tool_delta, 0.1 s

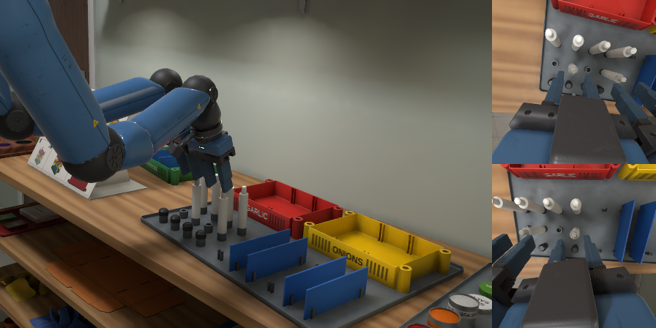R -41 379 1177, 21 94 27, 78 0 -63, 38. L -109 380 1262, 27 94 21, 63 0 -77, 38. Base. Camera 527, 2 27 96, 100 -6 0

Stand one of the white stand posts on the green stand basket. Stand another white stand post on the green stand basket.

R499501529500500500500 L500499529 B500500500
